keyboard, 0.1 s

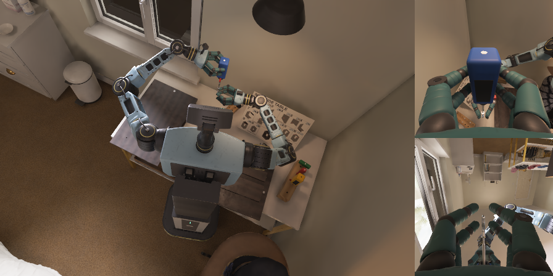R 165 1222 799, -96 11 25, -25 0 -97, 16, tips 18 -16 132, 19 16 131, -19 16 131, -19 -16 131. L 150 1007 804, 94 26 -24, -25 -1 -97, 34, tips 19 25 131, 19 -26 130, -19 -26 130, -19 25 131. Base. Camera 2448, 7 91 40, 100 -8 0

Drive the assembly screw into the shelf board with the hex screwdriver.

R> x1 L> x15
